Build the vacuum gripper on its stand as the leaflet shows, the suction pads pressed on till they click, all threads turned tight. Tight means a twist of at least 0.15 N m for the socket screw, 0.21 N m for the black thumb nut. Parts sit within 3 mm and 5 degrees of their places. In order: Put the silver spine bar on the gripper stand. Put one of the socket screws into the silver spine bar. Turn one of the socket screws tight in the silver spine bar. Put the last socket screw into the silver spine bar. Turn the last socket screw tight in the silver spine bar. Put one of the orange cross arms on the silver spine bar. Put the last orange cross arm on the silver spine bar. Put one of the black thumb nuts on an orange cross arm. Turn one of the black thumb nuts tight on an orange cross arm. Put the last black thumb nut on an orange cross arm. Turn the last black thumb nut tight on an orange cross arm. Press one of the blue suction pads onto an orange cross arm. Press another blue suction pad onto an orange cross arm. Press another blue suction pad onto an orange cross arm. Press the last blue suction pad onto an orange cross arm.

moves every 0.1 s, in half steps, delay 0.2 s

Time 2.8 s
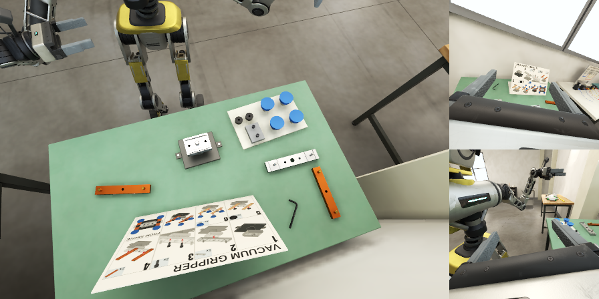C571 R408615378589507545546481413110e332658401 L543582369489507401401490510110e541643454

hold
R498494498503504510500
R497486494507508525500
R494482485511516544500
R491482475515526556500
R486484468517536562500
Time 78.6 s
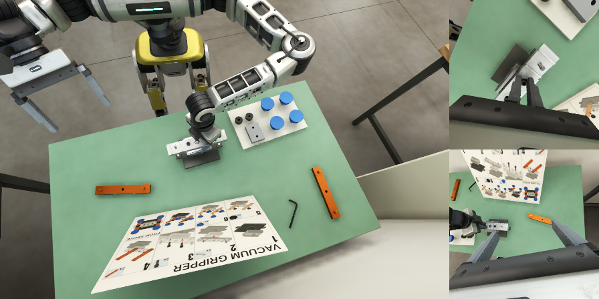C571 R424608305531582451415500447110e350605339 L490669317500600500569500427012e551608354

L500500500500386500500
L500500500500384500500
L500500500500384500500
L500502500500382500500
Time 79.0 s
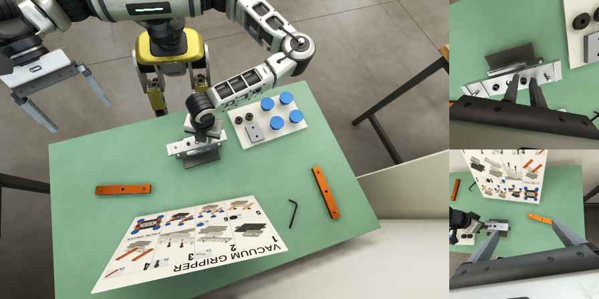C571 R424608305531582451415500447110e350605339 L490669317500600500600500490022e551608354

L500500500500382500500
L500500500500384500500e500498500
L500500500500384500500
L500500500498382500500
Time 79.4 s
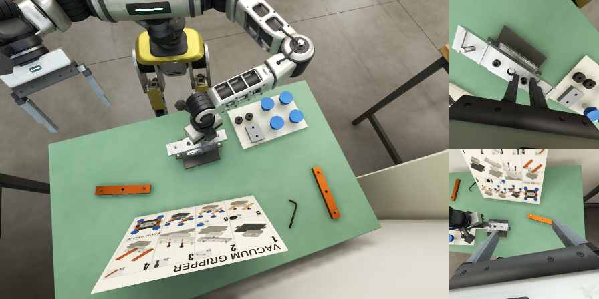C571 R424608305531582451415500447110e350605339 L490669317500600500570500571022e551610354

L500500502498382500500
L500500502500384500500
L500500500500384500500
L500500498500382500500e496500498
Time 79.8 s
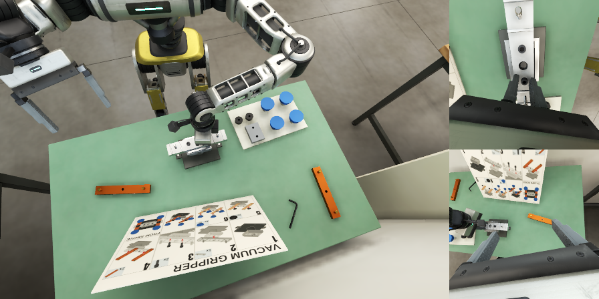C571 R424608305531582451415500447110e350605339 L490669317500600500489500599022e551610354

L500500500500382500500
L500500500500384500500
L500500500500384500500
L500500500500382500500
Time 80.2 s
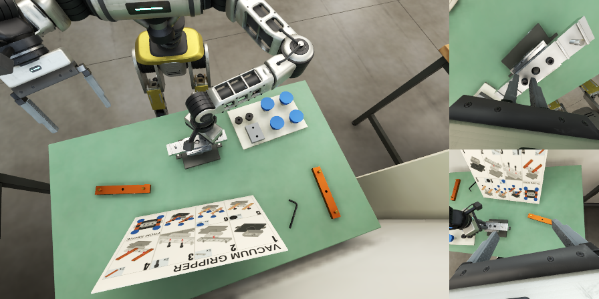C571 R424608305531582451415500447110e350605339 L490669317500600500422500563022e551611354

L500500500500382498500e502496500
L500500500500384498500
L500500500498384500500
L500500500498390500478
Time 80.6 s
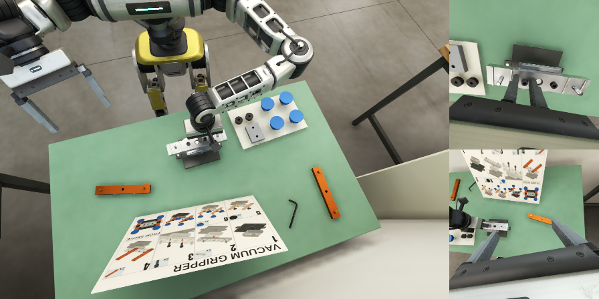C571 R424608305531582451415500447110e350605339 L490669317501600500405501468022e551611354

L500500500500432500500
L500500500502476500500
hold
L500500500500508500500
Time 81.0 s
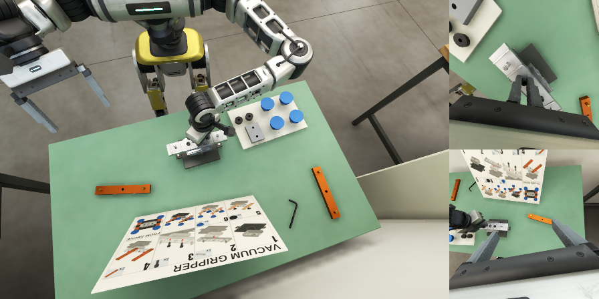C571 R424608305531582451415500447110e350605339 L490669317501600500441500419011e551612354

L500500500500550500500
L500500500500594500500
L500500500500614500500
L500500502500618500500
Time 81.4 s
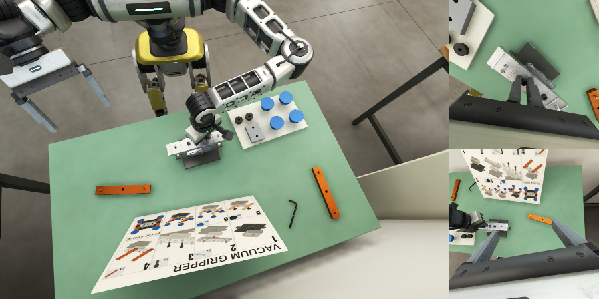C571 R424608305531582451415500447110e350605339 L490669317500600500424500435011e551612354

L502500502500618500500e500492500
L502500502500618500500
L502500502500618500500
L502500502502618500500
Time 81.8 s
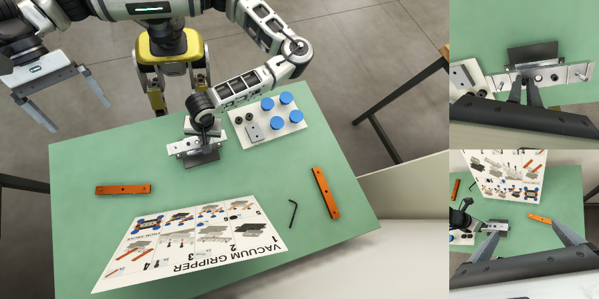C571 R424608305531582451415500447110e350605339 L489669317500600500400500508011e551611354

L504500500502616498500
L504500500500616498500
L504500500500618500500e502488500
L504500500500618500500
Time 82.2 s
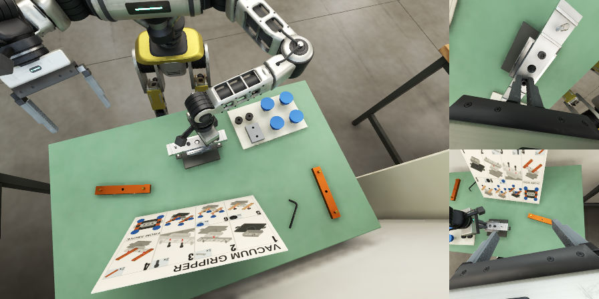C571 R424608305531582451415500447110e349605339 L489669317500600500444500583011e551611354

L504500500500616498500
L504500498500616498500
L504500498500618500500
L504500498500618500500
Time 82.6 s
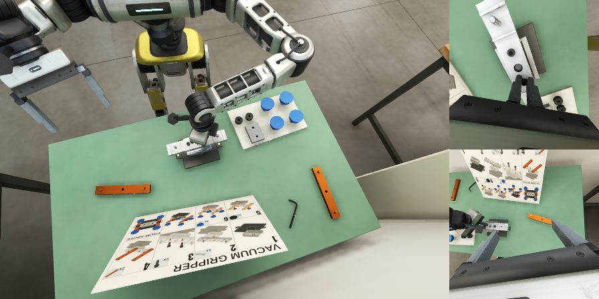C571 R424607305531582451415500447110e350605339 L489669317500600500539500592011e551609354

L504500498500618498500
L504500498500618498500
L502502496500616500500e500494500
L502502498500616500500
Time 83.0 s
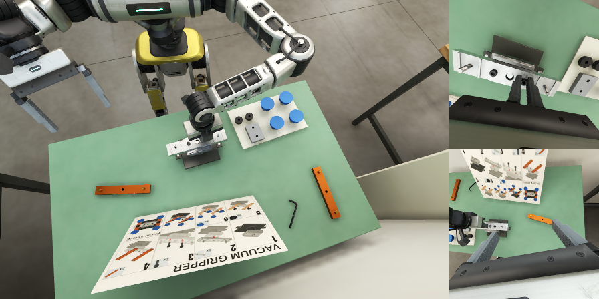C571 R424608305531582451415500447110e350605338 L489669317500600500593500537011e551609354

L502502498500618500500
L502502498500610500500
L502502498500568500500
L500502498500524500500
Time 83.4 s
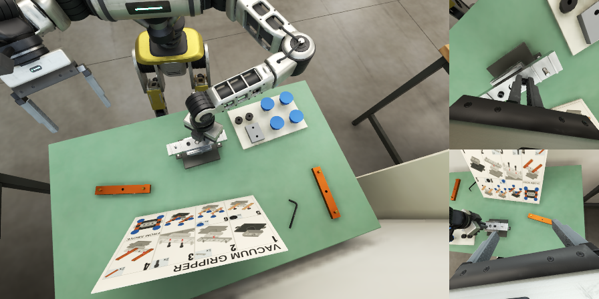C571 R424608305531582451415500447110e349605339 L489669317500600500582500442011e551608354

hold
hold
L500502498500496500510
L500502498500486500500
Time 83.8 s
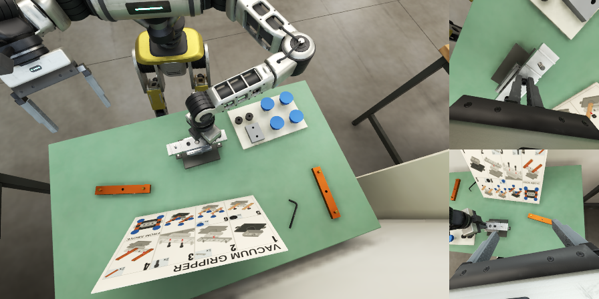C571 R424608305531582451415500447110e349605339 L489669317500600500568500427011e551608354

L500502498500446500500
L500500500500406500500
L502500500500386500500e500498500
L500502500500382500500
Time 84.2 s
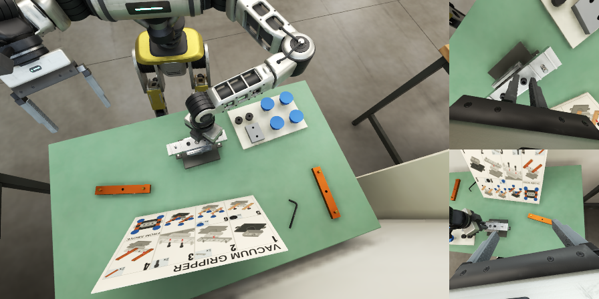C571 R424608305531582451415500447110e349605339 L489669317500600500586500448021e551609354

L500502500500382498500
L500500500500384498500
L500502498498384500500
L500502498498382500500e500500500
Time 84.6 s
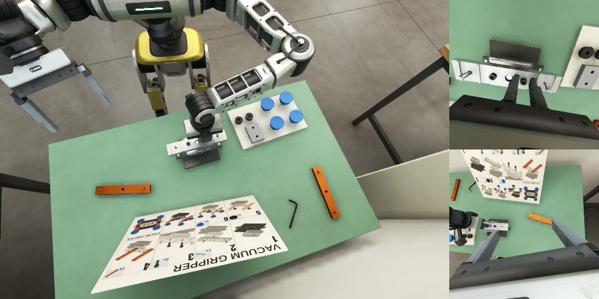C571 R424608305531582451415500447110e350605339 L490669317501600501594499534021e551609354

L500502500500382500500
L500502500500382500500
L502502500500382500500
L502502498500382500500
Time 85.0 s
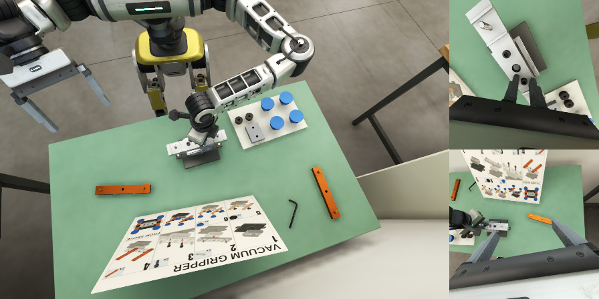C571 R424608305531582451415500447110e350605339 L489669317500600500533500594021e551609354

L502500498500382498500
L500500500500384498500e500500500
L500502500498384500500
L500502500498384500500
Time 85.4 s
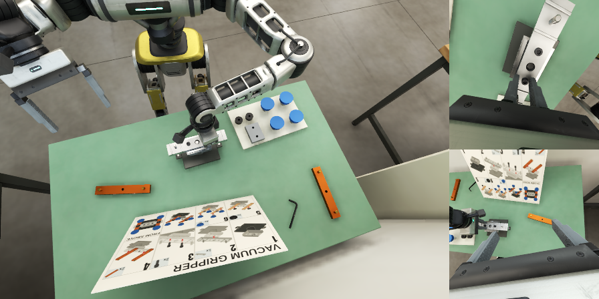C571 R424608305531582451415500447110e350605339 L490669317501600501447500585021e551611354

L500502500500382500500e500502500
L498502500500382500500
L500500498500382500500
L500500500500382500500
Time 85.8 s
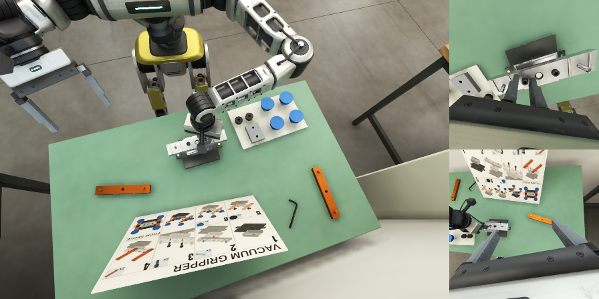C571 R425607305531582451415500447110e349604339 L490669317500600500403500523021e551611354

L500500500500384498500
L500500500500392498478e498498498
L500502498500432500500
L500502498500476500500
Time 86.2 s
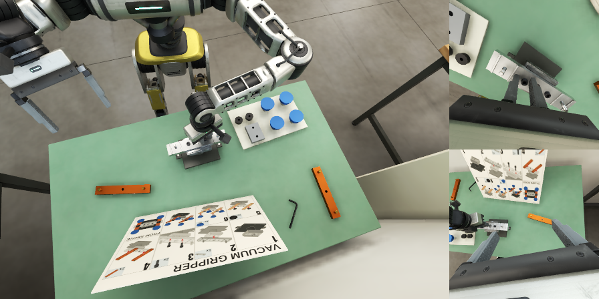C571 R424608305531582451415500447110e349605339 L490669317501600500427501431021e551612354

hold
L500502500500508500500
L500502500500550500500
L502502500500594500500
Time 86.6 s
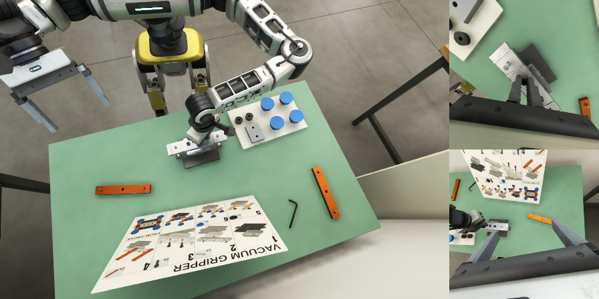C571 R424607305531582451415500447110e350605339 L489669317501600500442501418012e551612354

L502502500500614500500
L502502500500618500500
L502502500500618500500
L502502500500618500500
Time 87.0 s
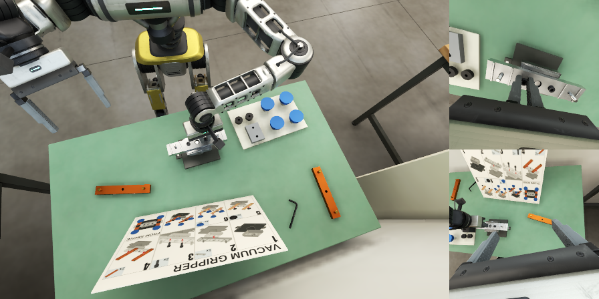C571 R424608305531582451415500447110e350605339 L489669317500600500403500474012e551612354

L502502500502618500500
L502502500502618498500e498492498
L504502500500618498500
L504502500500616500500
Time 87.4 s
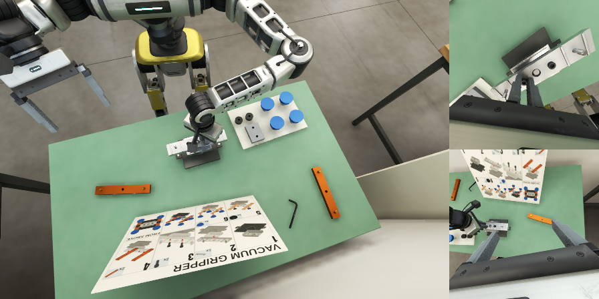C571 R424608305531582451415500447110e350605339 L489669317500600500420500560012e551611354

L504502500500616500500
L504502500500618500500
L504502500500618498500
L504502498500618498500e498488498
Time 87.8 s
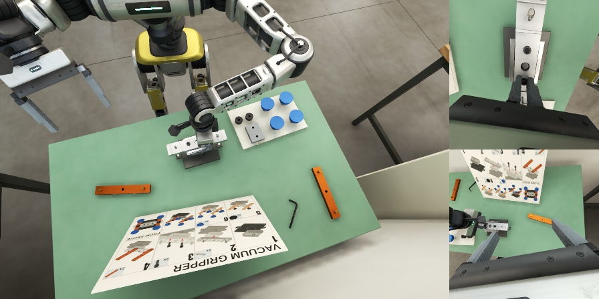C571 R424608305531582451415500447110e350605339 L489669317500600500496500600012e551610354

L504502498500618500500
L504502498500616500500
L504502498500616498500
L502502498500618498500
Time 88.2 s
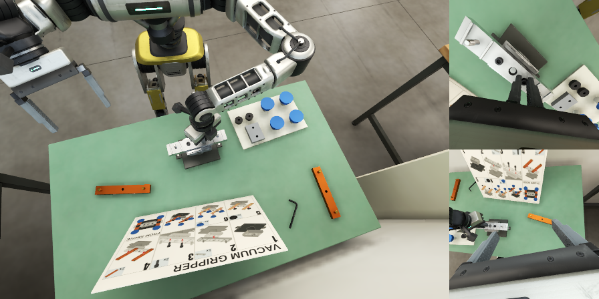C571 R424608305531582451415500447110e350605339 L489669317500600500576500566012e551609354

L502502498500618498500
L502502498500618500500
L502502498500618500500
L502502498500608500500
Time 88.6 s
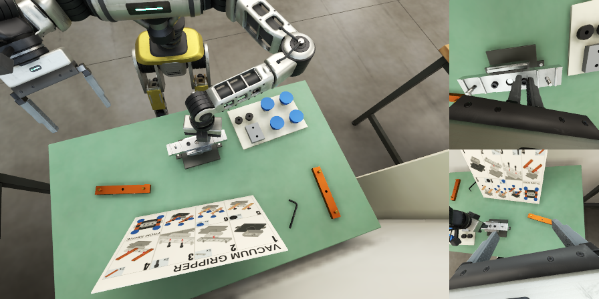C571 R424608305531582451415500447110e350605339 L489669317500600500598500482012e551609354

L502502498500568500500
hold
hold
hold
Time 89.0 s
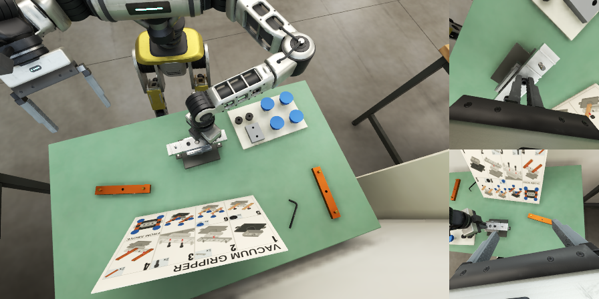C571 R424608305531582451415500447110e350605339 L489669317500600500569500427012e551609354

L500500500500500500500
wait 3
L500502498500498500510
L502502498500488500500
L502502498500446498500
L500502500500404498500
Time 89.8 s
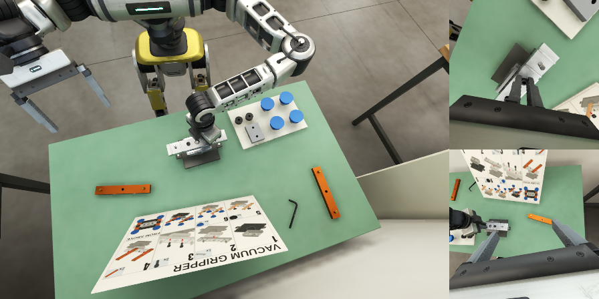C571 R424608305531582451415500447110e350605339 L489669317500600500569500427013e551609354

L498502500500386500500
L498504498498384500500
L500502498498382500500
L500502498500382500500
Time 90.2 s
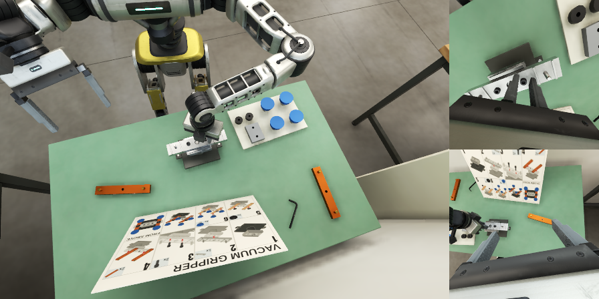C571 R424607305531582451415500447110e350605339 L490669317501600501598500479022e551610354

L500502498500382500500e500502500
L500502498498382500500
L502502500500384500500
L502502500500384500500
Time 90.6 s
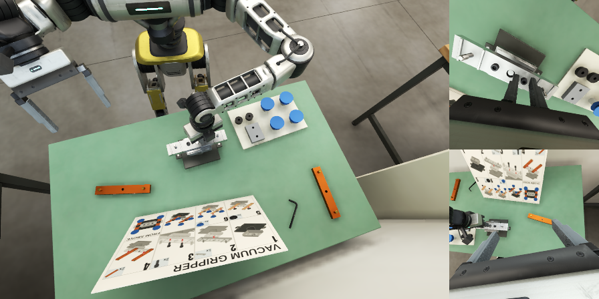C571 R424608305531582451415500447110e350605339 L489669317500600500578499563022e551610354

L502502498500382500500e500500500
L500502498500382500500
L502502500500382498500
L500502502500382498500
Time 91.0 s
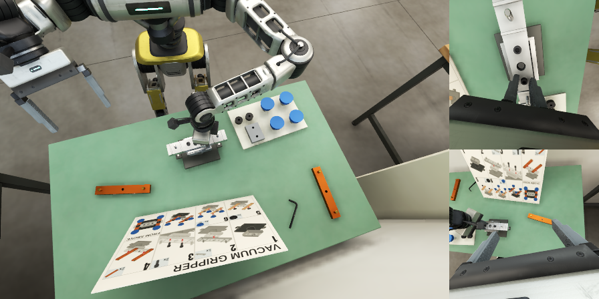C571 R424608305531582451415500447110e350605339 L489669317500600500500500600021e551611354

L500502500500384500500
L500502500500384500500
L500504500500382500500
L500502500500382498500e500502500
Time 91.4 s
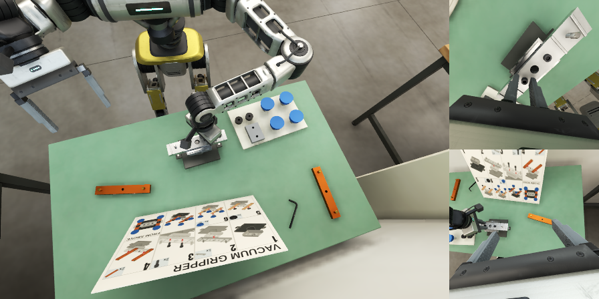C571 R424607305531582451415500447110e350605339 L490669317500600500422500563022e551612354

L500502500500382498500
L500502498500382500500
L502502498498384500500
L502502498500392500478e500500500
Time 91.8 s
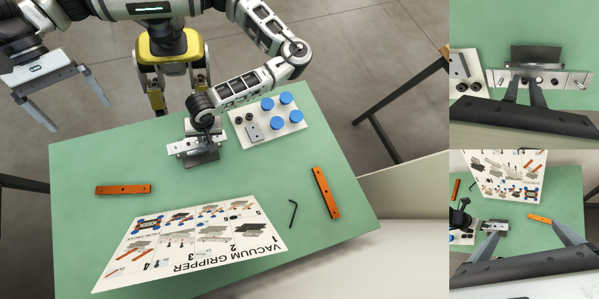C571 R424607305531582451415500447110e350605339 L489669317501600500402501479022e551613354

L500502500500432500500
L500502498500476498500
hold
L502504500500508500500
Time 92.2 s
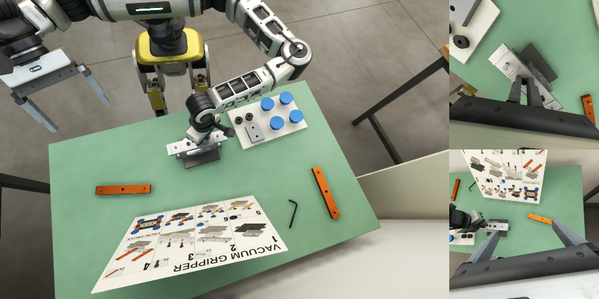C571 R424608305531582451415500447110e350605339 L489669317500600500441500419012e551614354

L502504500500550500500
L502504500500596500500
L502504500500616500500
L502504500502618500500
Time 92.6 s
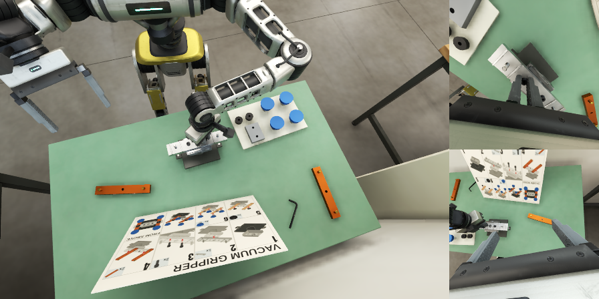C571 R424608305531582451415500447110e350605339 L489669317500600500431500428012e551614354

L502504500502620500500
L502504500500620500500
L502504500500620500500
L502504500500620500500e502488500
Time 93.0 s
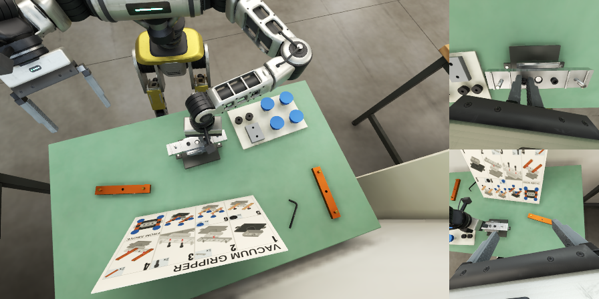C571 R424608305531582451415500447110e350605339 L489669317500600500400500507012e551613354

L502504500500620500500
L504504500500620500500
L504504500500622498500
L504504500500622498500
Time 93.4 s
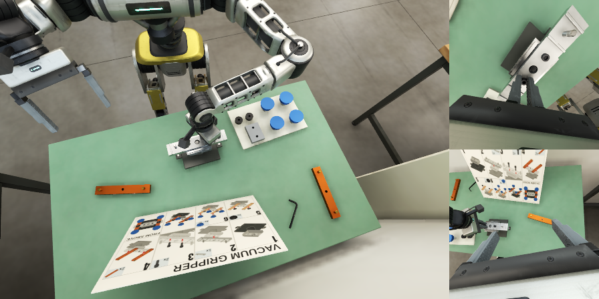C571 R424608305531582451415500447110e350605339 L489669317500600500442500582012e551611354

L504504498500620500500
L504504498500620500500
L504504498500620498500
L504504498500620498500
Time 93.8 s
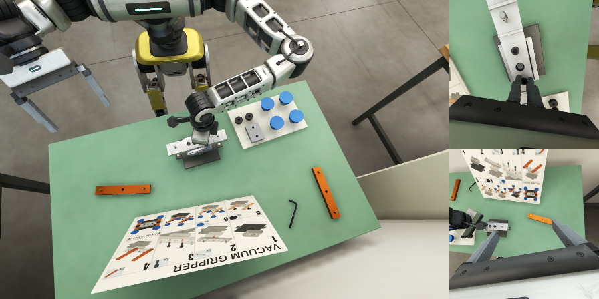C571 R424608305531582451415500447110e350605339 L489669317500600500528500596012e551611354

L504504498500620498500
L502504498500620500500e500490500
L502504498500620500500
L502504498500620498500
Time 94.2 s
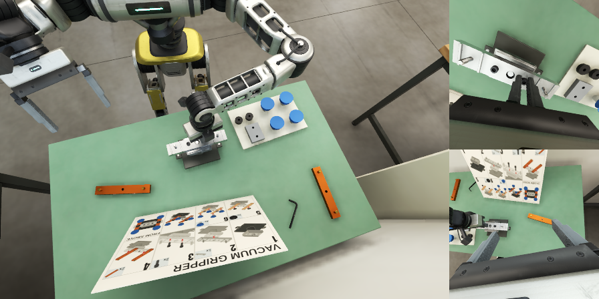C571 R424608305531582451415500447110e350605339 L489669317500600500592500539012e551611354

L502504498500620498500
L502504498500612500500
L502504498500572500500
L502504498500528498500
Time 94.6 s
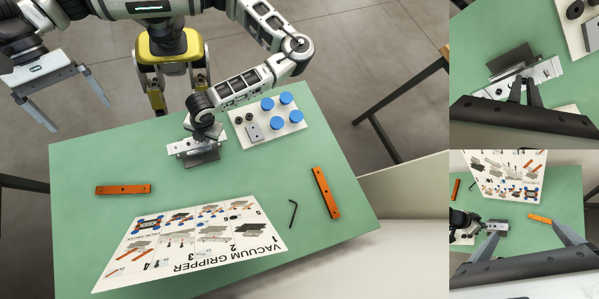C571 R424608305531582451415500447110e349605339 L489669317500600500593500462012e551609354

hold
hold
L500500500500500500500
hold
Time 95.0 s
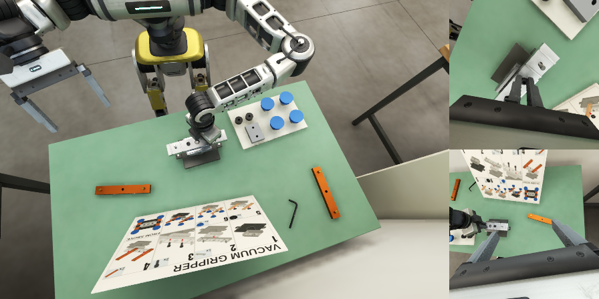C571 R424608305531582451415500447110e349605339 L489669317500600500569500428012e551609354

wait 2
L500502498500500500510
L502504498500490500500
L502504500500450500500
L500504500500406500500
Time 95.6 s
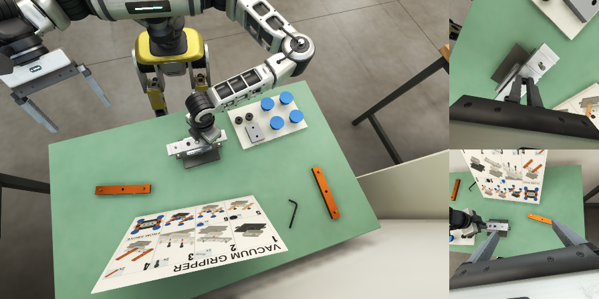C571 R424607305531582451415500447110e349605339 L489669317500600500569500428016e551609354

L498504498500386500500
L500504500500382500500
L500504498500382500500
L502504498500382498500
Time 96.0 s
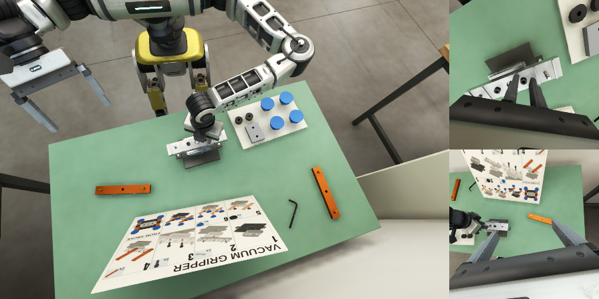C571 R424608305531582451415500447110e349605339 L490669317500600500598500479022e551610354

L500504498500382498500
L500504498498382500500e500500500
L502504498500384500500
L502504498500384500500
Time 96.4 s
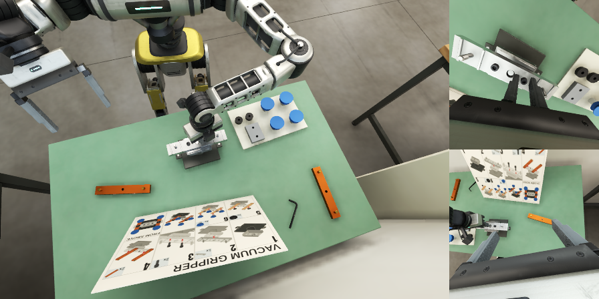C571 R424608305531582451415500447110e349605339 L489669317501600500578499563021e551611354

L500504500500382500500
L502504502500382498500
L502504500500382498500
L502504500500382500500
